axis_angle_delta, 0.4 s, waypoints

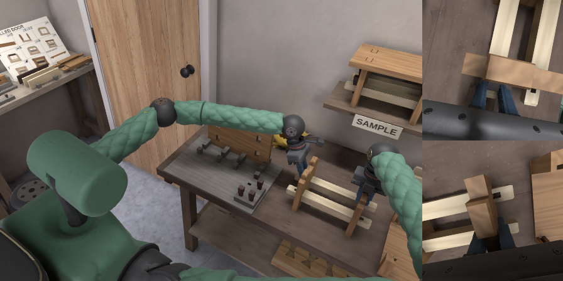R 743 -552 122, 0 0 -100, 0 -100 0, 20. L 785 -326 96, 0 -37 -93, -100 1 0, 19. Base. Camera -152 -512 989, 64 42 -64, 55 -84 0

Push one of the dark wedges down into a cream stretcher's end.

right position: 0.0 0.0 -0.2; rotation: 0.99 0.04 -0.14 0.5; gripper: 0.0
left position: 0.1 0.0 0.0; rotation: 0.66 0.75 -0.03 0.1; gripper: 4.0
base: 0.0 0.0 0.0
